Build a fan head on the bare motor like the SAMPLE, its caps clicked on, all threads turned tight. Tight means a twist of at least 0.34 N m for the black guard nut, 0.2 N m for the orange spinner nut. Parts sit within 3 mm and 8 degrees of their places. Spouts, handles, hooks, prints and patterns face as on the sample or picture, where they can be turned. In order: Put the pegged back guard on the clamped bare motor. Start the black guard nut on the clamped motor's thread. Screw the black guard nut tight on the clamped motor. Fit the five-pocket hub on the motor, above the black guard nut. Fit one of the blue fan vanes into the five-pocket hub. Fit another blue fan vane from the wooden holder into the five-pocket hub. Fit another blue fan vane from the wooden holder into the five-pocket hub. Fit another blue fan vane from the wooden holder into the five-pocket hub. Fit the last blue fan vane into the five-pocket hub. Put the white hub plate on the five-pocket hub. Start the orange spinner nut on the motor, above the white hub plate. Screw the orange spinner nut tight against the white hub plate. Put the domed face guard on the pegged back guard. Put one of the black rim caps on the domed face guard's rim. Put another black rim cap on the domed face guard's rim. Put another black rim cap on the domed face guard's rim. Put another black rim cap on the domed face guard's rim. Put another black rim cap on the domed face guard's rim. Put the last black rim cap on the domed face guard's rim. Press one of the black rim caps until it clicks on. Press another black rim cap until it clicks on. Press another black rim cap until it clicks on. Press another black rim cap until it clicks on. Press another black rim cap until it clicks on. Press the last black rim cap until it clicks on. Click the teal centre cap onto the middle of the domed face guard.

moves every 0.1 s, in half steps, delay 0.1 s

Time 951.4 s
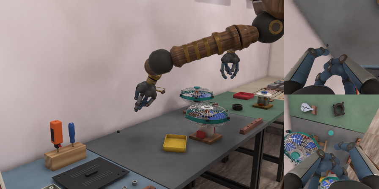C513 R658590757499600500527501404000t500522645i525500679m500476606r475500679e755499721 L485623651458590514584544467000t500480648i524500679m500524609r476500679e519538539

L421588523506498506500e522542550
L436592521e525544555
Rt500509488 L450588518504500502500t500489485e526542557
L468570512e523534547
Rm500499506 L482544506
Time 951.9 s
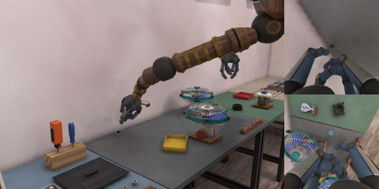C513 R658590757499600500527501404000t500522646i525500679m500476605r475500679e755499721 L467645656456589515583546470000t500480647i524500679m500523610r476500679e523546550

L496522500
L502506499
Rt500509487 Lt500489485
Rt500509487
L502500499
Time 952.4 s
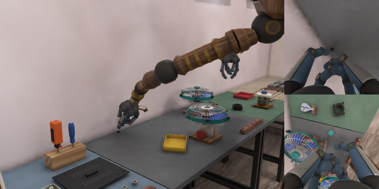C513 R658590756499600500527501404000t500522645i525500679m500476606r475500679e755499721 L464650657456588516583547470000t500480648i524500679m500524609r476500679e525549553

hold
Rt500509488 L502500499t500489485
L503500501
hold
hold
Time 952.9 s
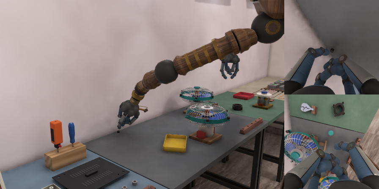C513 R658590757499600500527501404000t500521646i525500679m500476605r475500679e755499721 L464651658456588516583547470000t500480647i524500679m500523610r476500679e525549554

Lt500490486
Rt500509487
Rt500509487 Lt500489485
hold
hold
Rt500509488 Lt500489485
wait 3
Lt500490486
Rt500509487 L500496496
Rt500509487 Lt500489485
hold
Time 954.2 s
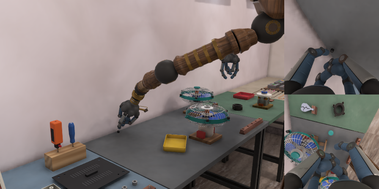C513 R658590757499600500527501404000t500522645i525500679m500476605r475500679e755499721 L464651658456588516583547470000t500480648i524500679m500524609r476500679e525549554

hold
Rt500509488 Lt500489485
L501500497
L496508498
L493518500
L487530501t500490486
Rt500509487 L483536503
